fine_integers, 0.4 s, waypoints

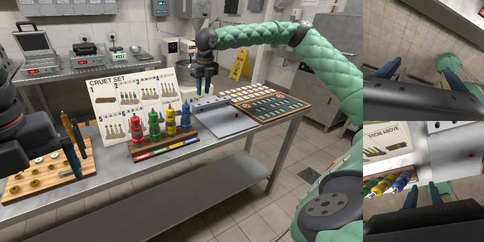R 663 32 1068, 0 1 -100, -21 -98 -1, 29. L 440 645 1144, 0 0 -100, 0 -100 0, 110. Base. Camera 142 589 1402, 65 -54 -54, -64 -77 0
66272,3247,106817,-31178,3362,-12,2939,43991,64534,114445,31399,2,-37,11000,0,0,0

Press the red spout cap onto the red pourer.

64716,-6135,103653,-31207,3353,22,2939,43969,64629,114397,31406,5,-37,11000,-4,20,2
